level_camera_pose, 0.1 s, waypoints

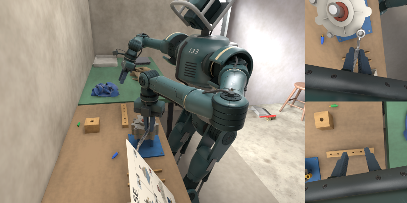R -172 388 1056, -39 92 -11, -28 0 96, 40. L -6 444 659, 0 100 1, 94 0 -34, 11. Base. Camera 598, 1 44 90, 100 -2 0
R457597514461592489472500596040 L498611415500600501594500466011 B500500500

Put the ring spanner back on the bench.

L498604415502600508594500466000
